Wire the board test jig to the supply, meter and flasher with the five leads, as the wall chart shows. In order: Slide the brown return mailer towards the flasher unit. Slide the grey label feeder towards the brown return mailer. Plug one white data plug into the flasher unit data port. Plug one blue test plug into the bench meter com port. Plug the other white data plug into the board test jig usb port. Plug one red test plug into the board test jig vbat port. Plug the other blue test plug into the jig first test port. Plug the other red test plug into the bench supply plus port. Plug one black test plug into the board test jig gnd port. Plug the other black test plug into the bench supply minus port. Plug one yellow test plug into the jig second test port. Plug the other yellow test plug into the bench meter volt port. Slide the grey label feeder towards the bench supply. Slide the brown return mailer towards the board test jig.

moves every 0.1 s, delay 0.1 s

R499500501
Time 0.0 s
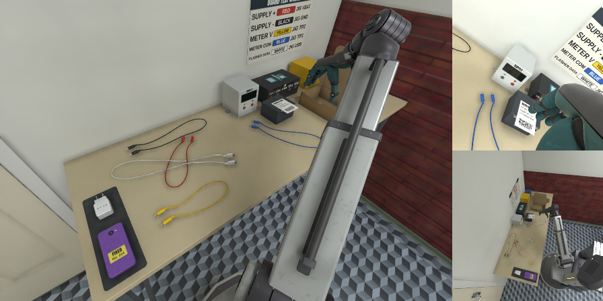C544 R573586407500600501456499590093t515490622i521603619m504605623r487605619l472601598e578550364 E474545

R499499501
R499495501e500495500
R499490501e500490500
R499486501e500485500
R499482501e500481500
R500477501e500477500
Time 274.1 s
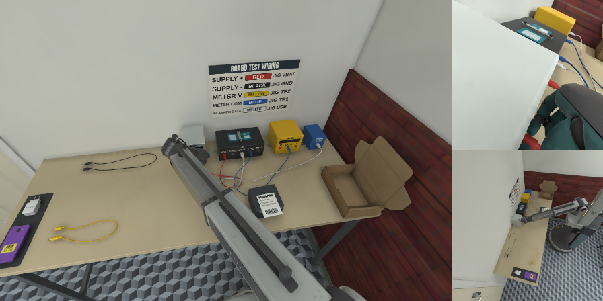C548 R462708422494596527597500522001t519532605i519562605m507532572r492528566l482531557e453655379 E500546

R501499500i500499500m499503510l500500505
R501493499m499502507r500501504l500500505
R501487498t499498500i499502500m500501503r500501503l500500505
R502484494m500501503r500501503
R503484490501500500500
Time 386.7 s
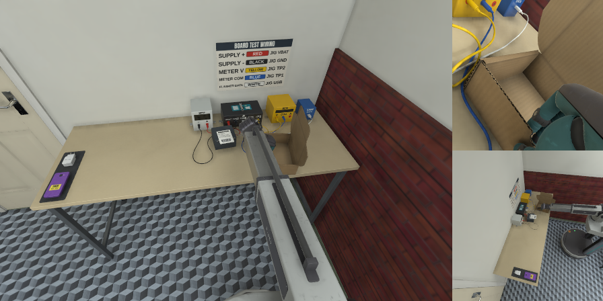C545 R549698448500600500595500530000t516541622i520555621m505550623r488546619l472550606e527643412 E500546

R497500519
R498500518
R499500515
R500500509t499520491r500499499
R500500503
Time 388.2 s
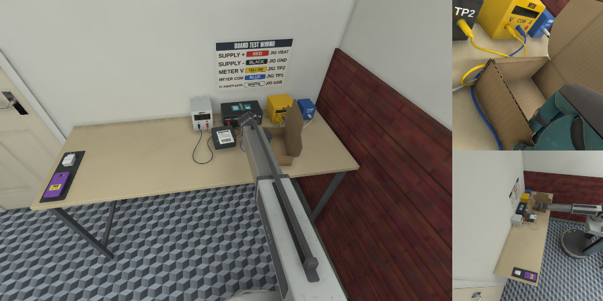C545 R546698460500600500588500547000t516541622i520557621m504550623r488545618l472550606e526643420 E500546

Ri501500500r500501500l500501500
Rt499499500i500501500m500501500r500502500l500502500
Rm500502500
Rt499497499i499502500m500503500r500504500l500503501
Rt499493500i500507501m500509500r500506500l500508501
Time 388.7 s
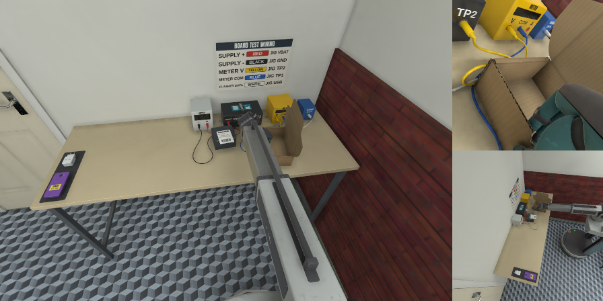C545 R546698461500600500588500548002t516538622i520559622m504552623r488547618l472551607e527643420 E500546

Rt499490500i501512501m500512500r500515501l500513501
Rt499489500i501513501m500512499r500518502l500513501
Rm500511500r500512501l501509500
Ri501503500r499510500l501506500
Ri501499500l500506500
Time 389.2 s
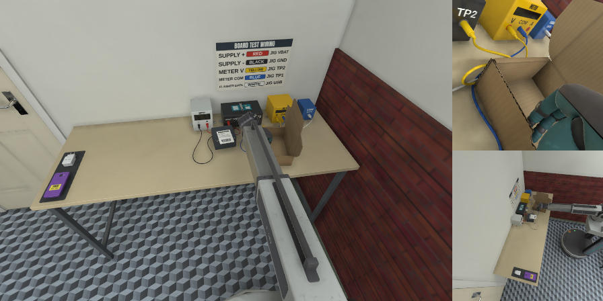C545 R546698461500600500588500548029t515526622i520573623m504567623r488565620l472566608e527643420 E500546

hold
Ri500498500r500501500
Ri500498500
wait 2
R500489500
R500477500
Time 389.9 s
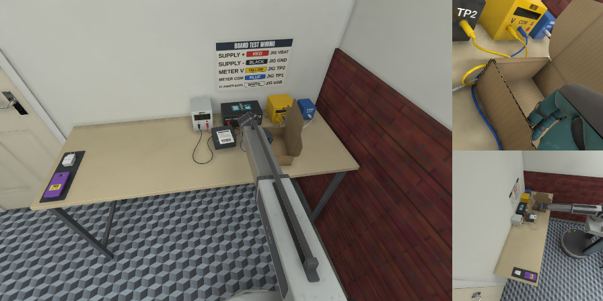C545 R546698461500600500588500548031t515525622i521570623m504570623r487571619l472572608e527643420 E500546

R500467499
R498462498501501501500t500498500i500502500m500502500r500502500l500503500
R492460494502502501500t500495500i500505500m500506500r500506500l500506499
R485460490502504501500t500491500i500509500m500509500r500509500l500509499
R476459485504507502500t500489500i500510500m500510500r500510500l500509498
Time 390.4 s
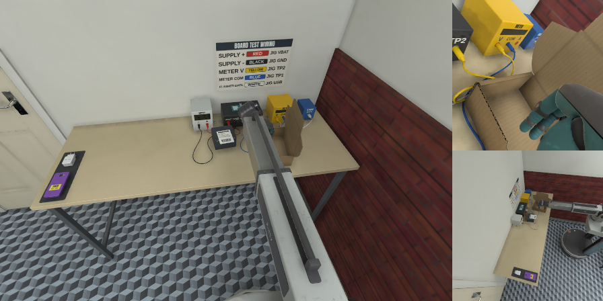C545 R544681459499600501588500547035t515523622i521572623m504573623r487573619l472575608e525628418 E500546

R468460480505509502500t500489500i500511500m500510500r500511500l500509498
R465461477505510502500t500489501i500511500m500511500r500511500l500509497
R463462478505509502500t500498500i500501500m500501500r500502500l500502499
R460465478505508502500t500498500i500501500m500502500r500501500l500502499
R456471478505506502500t500496500i500503500m500504500r500503500l500504499
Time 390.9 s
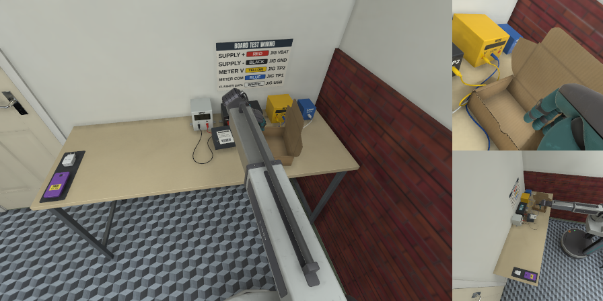C545 R527659449497599511595500533064t515508622i521587623m504587623r487588620l472588605e510610407 E500546

R452479480504503502500t500492500i500508499m500508500r500508500l500506498
R449485481504501502500t500492500i500507499m500507500r500508500l500505498
R447491482503500501500l500504499
R446495483502499501500
R445498484502497501500
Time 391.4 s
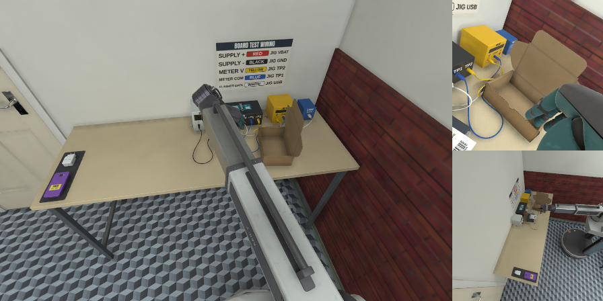C545 R500648438495598520596499527079t515501622i521594622m504594623r487595620l472594603e487602394 E500546

R445498484502497501500
R448498484502497501500
R452498486502497502500
R463499490
R476499493501499501500
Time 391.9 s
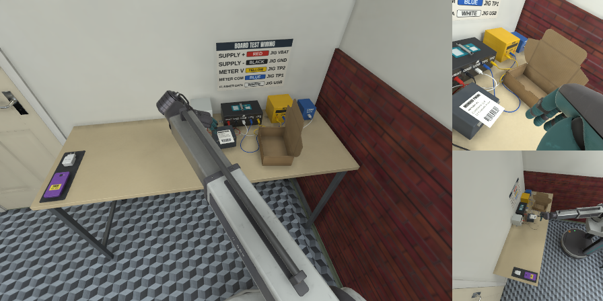C546 R473647425492597524595499532080t515500622i521594622m504595623r487596620l472595602e466601380 E500546

R489500497
hold
hold
hold
hold
